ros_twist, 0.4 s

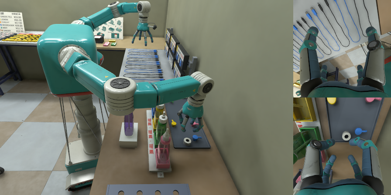R 464 -555 120, -1 0 -100, 47 -88 -1, 49, tips 0 -31 123, 31 0 123, 0 31 123, -31 0 123. L 463 139 293, 0 0 -100, 0 -100 0, 126, tips 0 73 123, 73 0 123, 0 -73 123, -73 0 123. Base. Camera 118 -954 602, 28 77 -57, 95 -31 5

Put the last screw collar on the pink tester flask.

right_twist: {linear: {x: 0.035, y: -0.011, z: -0.107}, angular: {x: -0.01, y: -0.01, z: 0.32}}
right_gripper: {position: 0.049}
right_thumb: {thumb_x: 0.000, thumb_y: 0.000, thumb_z: 0.000}
right_index: {index_x: 0.000, index_y: 0.000, index_z: 0.000}
right_middle: {middle_x: 0.000, middle_y: 0.000, middle_z: 0.000}
right_ring: {ring_x: 0.000, ring_y: 0.000, ring_z: 0.000}
left_twist: {linear: {x: 0.000, y: 0.000, z: 0.000}, angular: {x: 0.00, y: 0.00, z: 0.00}}
left_gripper: {position: 0.126}
left_thumb: {thumb_x: 0.000, thumb_y: 0.000, thumb_z: 0.000}
left_index: {index_x: 0.000, index_y: 0.000, index_z: 0.000}
left_middle: {middle_x: 0.000, middle_y: 0.000, middle_z: 0.000}
left_ring: {ring_x: 0.000, ring_y: 0.000, ring_z: 0.000}
cmd_vel: {linear: {x: 0.000, y: 0.000}, angular: {z: 0.000}}
